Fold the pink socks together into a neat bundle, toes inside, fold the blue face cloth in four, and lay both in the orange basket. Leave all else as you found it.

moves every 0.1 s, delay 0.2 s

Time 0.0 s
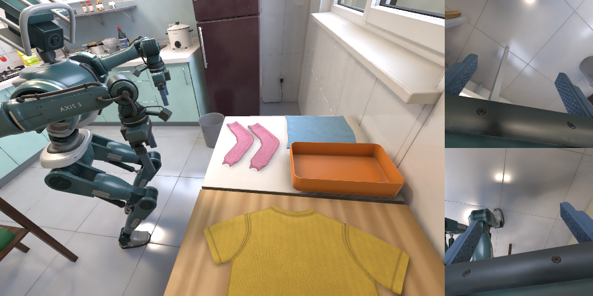C538 R434593368501600500522500402110e369537331 L424590466501600499478501598110e394545536

hold
B503499498
B510498494
B520496487
B531493480
B540491474
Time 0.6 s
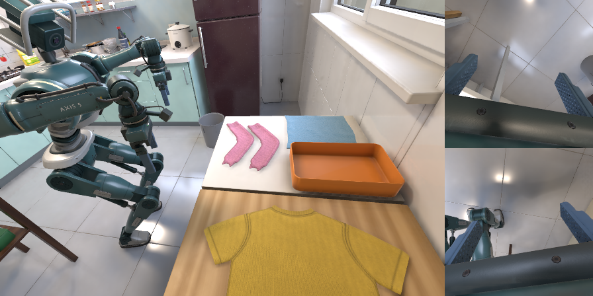C538 R437593366501600500520500402110e370537330 L428590465501600499480501598110e399545534

B548489469
B555487464
B561485461
B565484458
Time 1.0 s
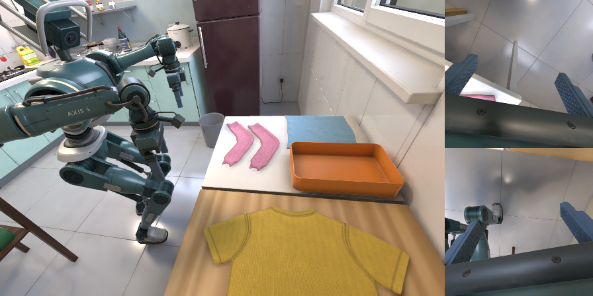C538 R448593356501600500511500401110e379537326 L448590455501600499489501599110e425545527

B568484456
B568484456
B567483456
B565484457
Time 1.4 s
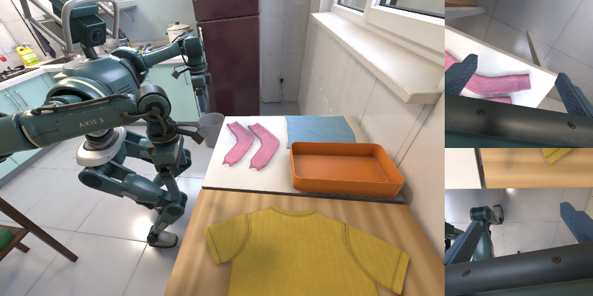C538 R464593339501600500499500400110e391537318 L476590437501600499501501600110e463545512

B561485460
B556487464
B549488469
B541490473
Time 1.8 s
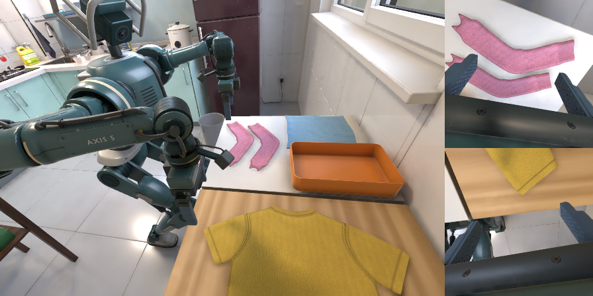C538 R476593322501600500487500401110e401537310 L500590418500600499513501599110e495545493

B532493479
B522496485
B512498492
hold
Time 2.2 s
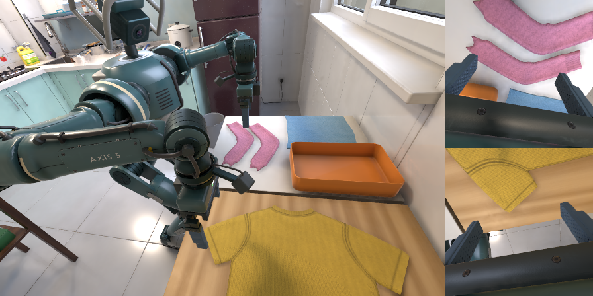C538 R482593312501600500480500402110e407537305 L512590406500600499520501598110e512545482

hold
hold
hold
hold
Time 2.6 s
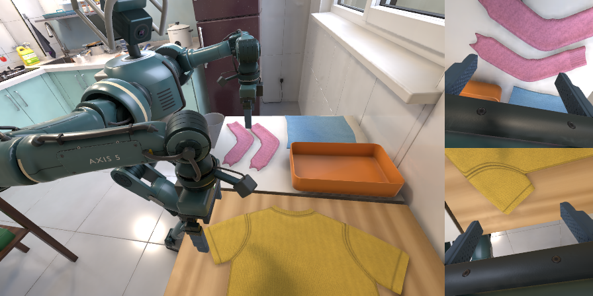C538 R482593311501600500480500402110e407537304 L513590405501600499520501598110e513545481

L502504506500497500460
L504508513500494500460
L508515522500489500460
L510520530500485500460
L512524536500482500460
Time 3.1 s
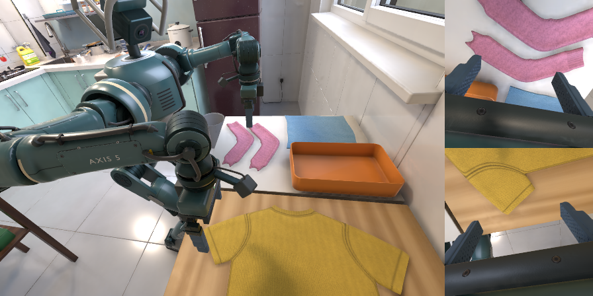C538 R482593311501600500480500402110e407537304 L514592409501600499514501599091e514547486

L514525538501481500460
L514526538501481501461
L514526538501481501500
L512528537500483500500
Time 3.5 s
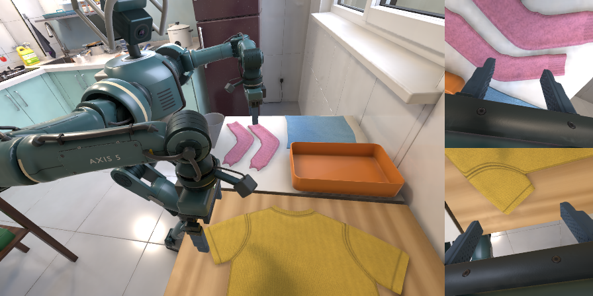C538 R482593311501600500480500402110e407537304 L519603424501600500488500599055e514553501

L512528534500485500500
L509523526500489500500
L506517517501493500500
L503509508
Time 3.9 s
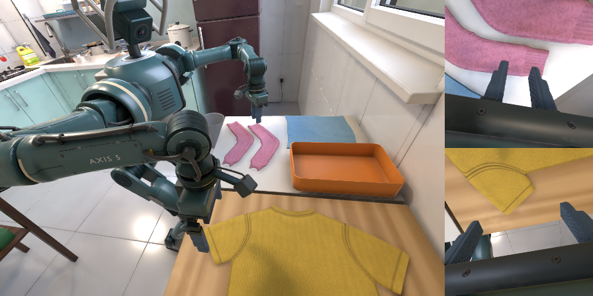C538 R482593311501600500480500402110e407537304 L524614439500600500465500594030e511559515

hold
hold
hold
hold
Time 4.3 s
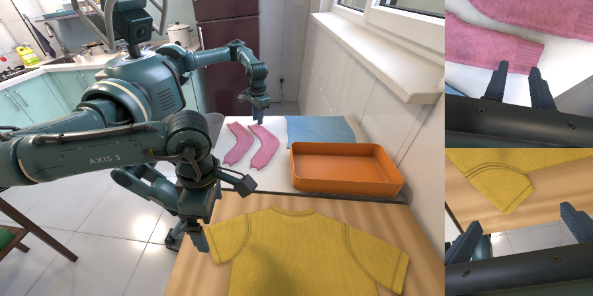C538 R482593311501600500480500402110e407537304 L525617442500600500461500592030e511560516

R499501500501501500500
R498503499501503500500
R497505498502505499500
R497507498503507499500
R496509499504508499500e493512498
R496512500505509499500
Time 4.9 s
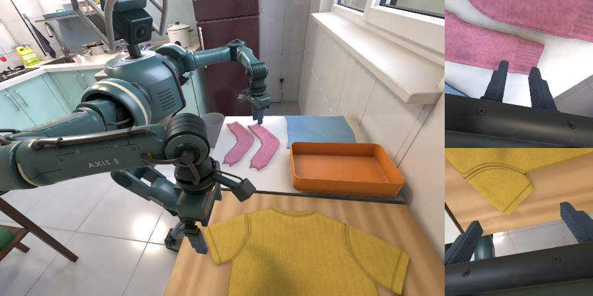C538 R481595311502600502475503403110e405540304 L525617442500600500461500592030e511560516

R497514502507510499500
R499516504508511499500e496527496
R502518508508511499500e498530496
R505519513509511499500e502531496
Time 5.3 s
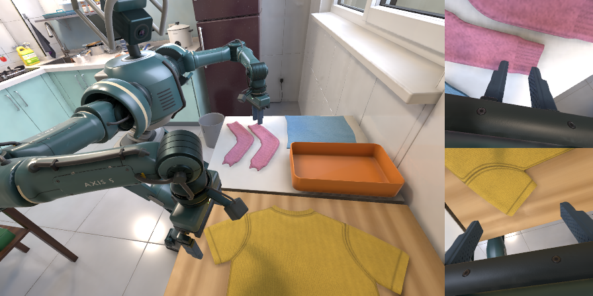C538 R480600311504599511462511408110e403549302 L525617442500600500461500592030e511559516

R509520517510510500500
R513520522510509501500e511532497
R517519527509508502500e517531498 L500499500
R521516532509506502500e523531500
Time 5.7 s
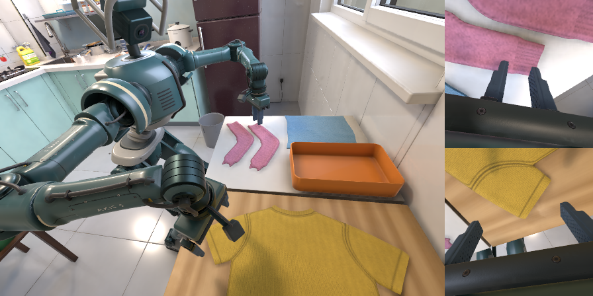C538 R483608317507597523449523417110e405562301 L525617442500600500461500592030e511560516

R524513536508504502500e527528501
R526510540507502503500e534525503
R527506543504500503500e538520504
R527502544502499503500e540513505
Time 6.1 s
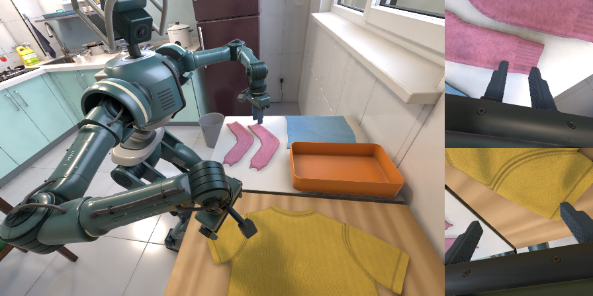C538 R491615331505594535441531425110e417574302 L525617442500600500461500592030e511560516

R526499545500499503500e543508507
R525496544499498503500e545501509
R522494541496497502500e543495510
R520492538494497502500e542490511
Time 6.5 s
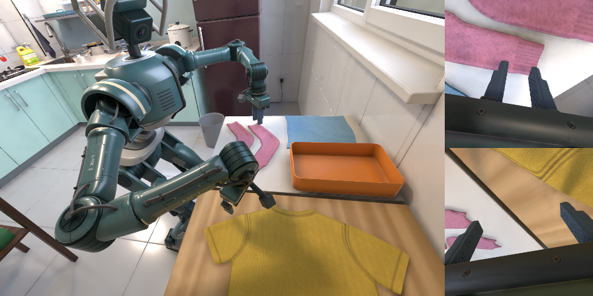C538 R502615350500593537441529425110e435578306 L525617442500600500461500592030e511560516

R517491535492497501500e539486512
R514490530491497501500e536483513
R512490525490498500500e532479513
R511491521490499499500e528478513
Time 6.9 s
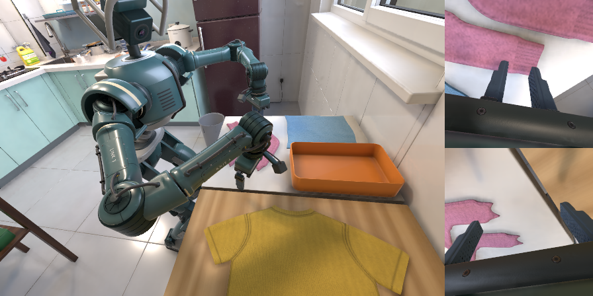C538 R509612366496596527443520420110e452572311 L525617442500600500461500592030e511559516

R509491517490499499500e526478514
R508492514490499499500e522479513 Le501499501
R507493510491500498500e517481511
R505493507492500498500e512483509
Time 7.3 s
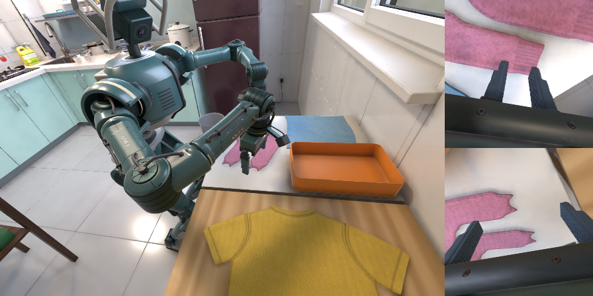C538 R513608375497599512445508417110e462563317 L525617442500600500461500592030e511560516

R503495505494500498500e509489507
R503496503496500499500e506491505 Le501497500
R501499502497501500500
hold
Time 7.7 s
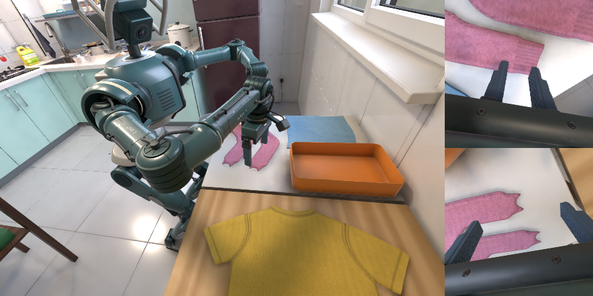C538 R515605378500600502445501416110e466557321 L525617442500600500461500592030e511558516

R500499500500500499500
hold
R500500500
hold
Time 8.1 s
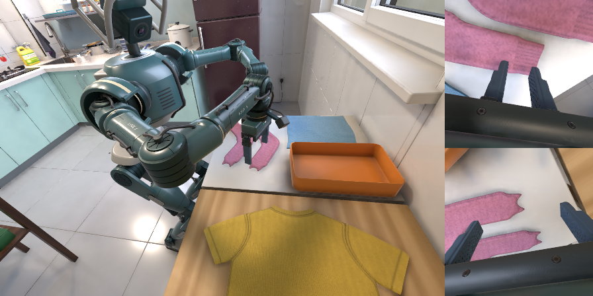C538 R515605378500600500444500417110e467557321 L525617442500600500461500592030e511559516

hold
R502505504500500500460
R505512509500500501460
R507520514500500501460
R508525516500500500460
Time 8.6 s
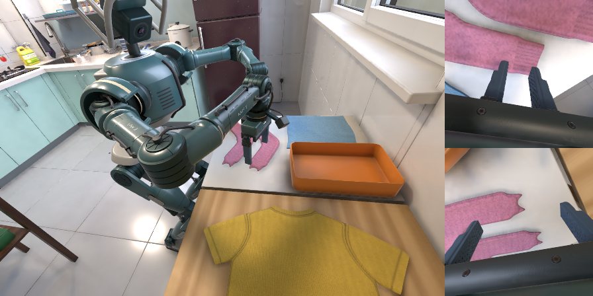C538 R516606379500600500445500417102e468558322 L525617442500600500461500592030e511559516

R507524513500499500460
R505518509500499500460
R502509504500500500460
hold
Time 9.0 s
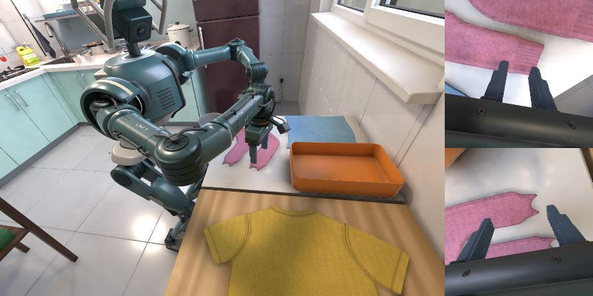C538 R519616385499600500445499416066e472563327 L525617442500600500461500592030e511559516

hold
hold
hold
R499507500 L498507501
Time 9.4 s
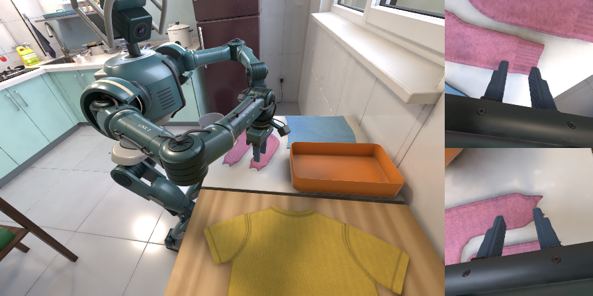C538 R519617386499600500445499417031e472563327 L525617442500600500461500592030e511559516

R498514500 L497514502
R498520501 L497519502
R498519501 L498519501
R499516500e499504499 L499516501
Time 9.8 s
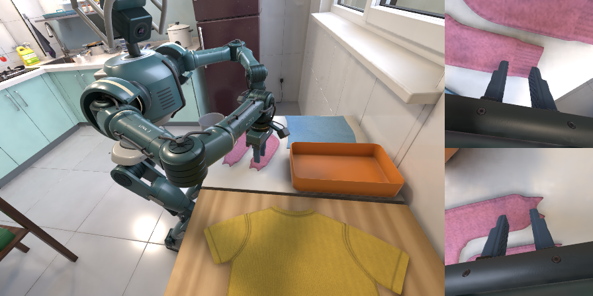C538 R519621386499600500445499417031e472565327 L524621442500600500461500592030e510561516

R499511500 L500511500
R499508500 L500506500
hold
hold
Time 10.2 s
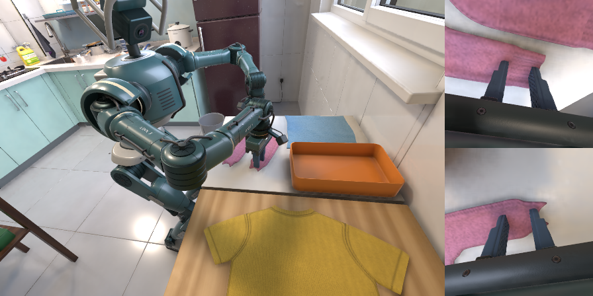C538 R518625386500600500445500417031e472566327 L524626442500600500461500592029e510563517

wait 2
R500507500500500501490 L500505499500501501490
R500506501500500501490 L501504498500501501490
R500505502499500501490 L501503498500500501490
R500504501499500501490 L501503498500500500490
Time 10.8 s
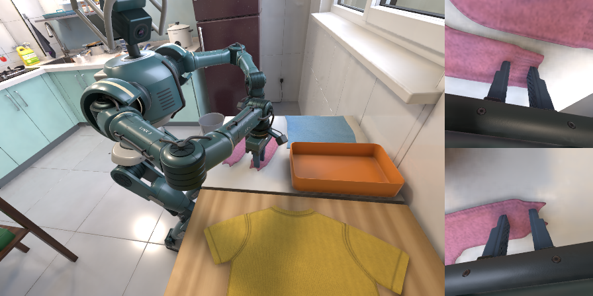C538 R519625386501600501445501417021e472566327 L524626442500600500462500593020e510563516

R501503502500500501491 L501502498501500500492
R501503501500500501494 L501502498501500500495
R500503501500500501495
hold
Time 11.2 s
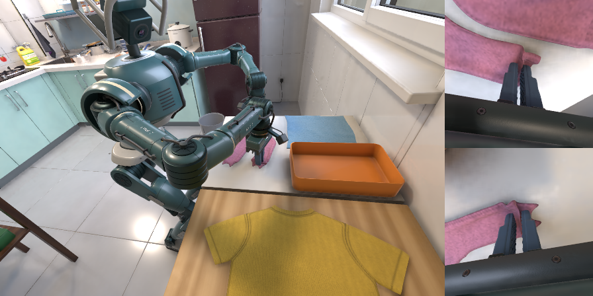C538 R519625387500600500445501416003e473566328 L524626441500600500462500592004e511563515

hold
R499497500 L499496500
R497491501 L498490501500500500490
R495481502 L495481502
R491475504 L491475504
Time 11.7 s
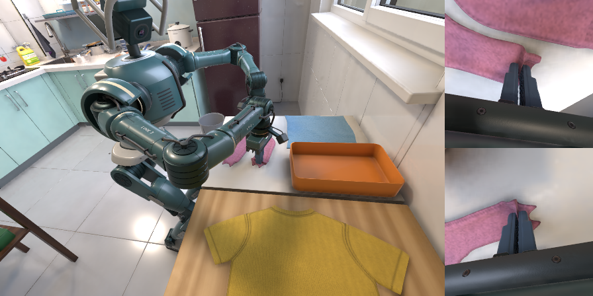C538 R518624387500600500445500416002e473566327 L524624441500600500462500592003e511563515

R484476507 L483476507
R476483509 L475483510500499500500
R468491512 L467492514
R465498514500499500500e496498496 L463499515e494496515
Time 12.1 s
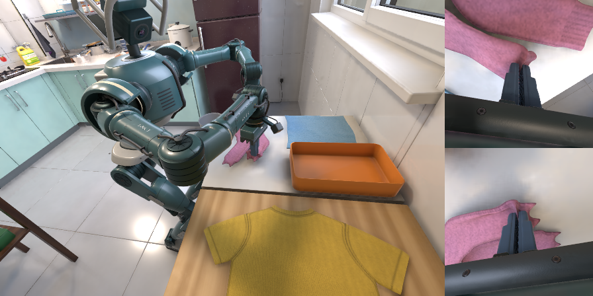C538 R512615390500600500445500417002e472562326 L517615444501600500461500592003e509558519

R468505513e497500497 L467505513500499501500
R475511511 L474511510
R484517508 L483517506
R490519506 L490518503
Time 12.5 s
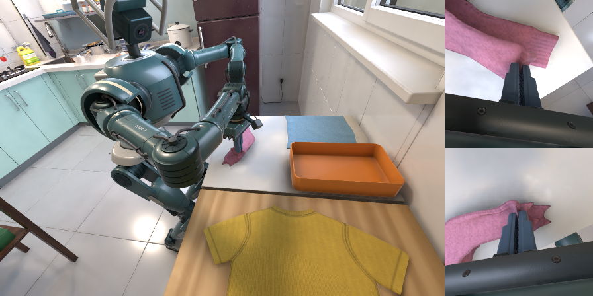C538 R499616394500600500446500416002e470562325 L503617449500600500460500592003e507559524

R495516504 L495516501
R497511502 L497511500
R499505501 L498506500
R499502500
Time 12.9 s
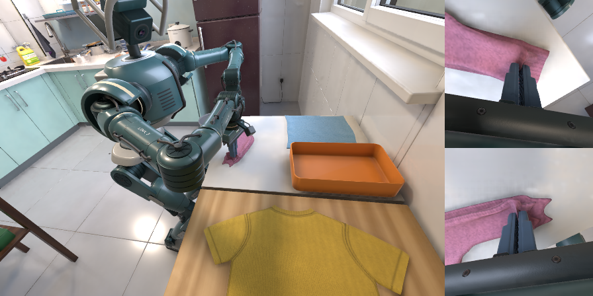C538 R496623396500600500446500416002e471566325 L500623450500600500460500592003e507562525

hold
hold
R499500499500500500540 L500500501500500500527
R498499498500500500540 L499499503
R497497495500500500540 L498498505
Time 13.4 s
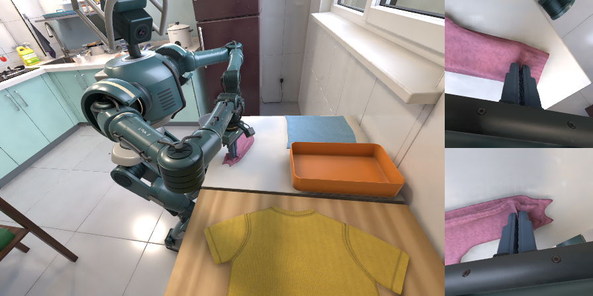C538 R496623396500600500446500416004e470566325 L500623450500600500460500592003e507562525

R496495494500500500539 L498495506
R494490493501500499500 L499489507
R493485493503500498500 L501482507
R494484494503500498500 L510476507499497500500
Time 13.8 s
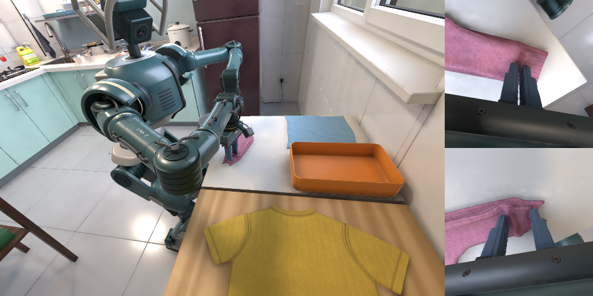C538 R494622394500600500446500416040e468565322 L499622452500600500460500592013e506561527

R496487496502500499500 L523474507499494500500
R498493499 L538478507498491501500
R499498500 L549483507498488501500e495490508
L554486508498487501500e497494505
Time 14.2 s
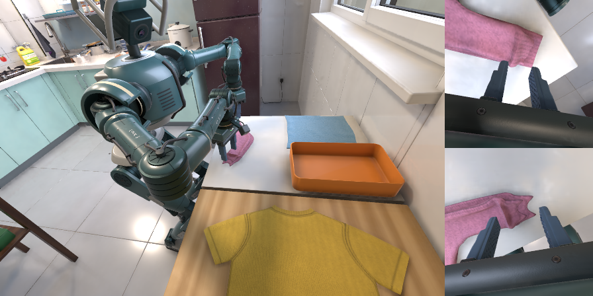C538 R492616392502600504446505416056e465563319 L505612455500600499455501589030e503557532

L551488507498488501500e500497500
L539491505498491500500e501498498
L526494503499494500500
L513497502
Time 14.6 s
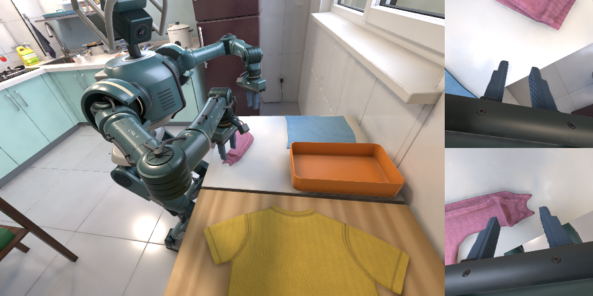C538 R492615392502600504446505416056e465563319 L527606458498600495440503580030e502555532

hold
L500500500500499499500
hold
hold
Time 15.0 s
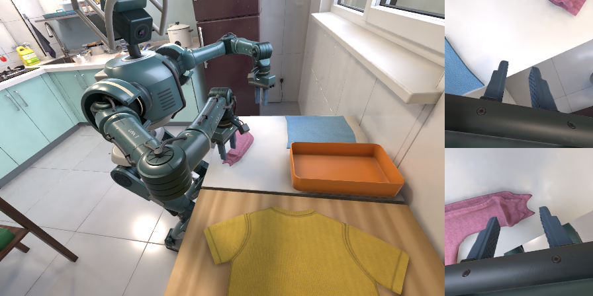C538 R492615392502600504446504416056e465563319 L532605459498600494437503578030e503555532

R501507501
R501515502
R501521503501499500500
R500521503
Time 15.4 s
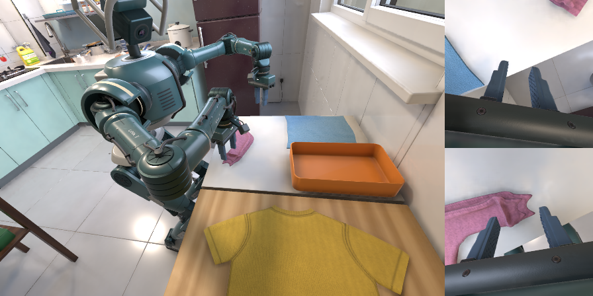C538 R492617392502600504446504416056e465565320 L532605459499600494436504577030e503555532

R500517502
R500512501e501501501
R500507500e501498501
hold
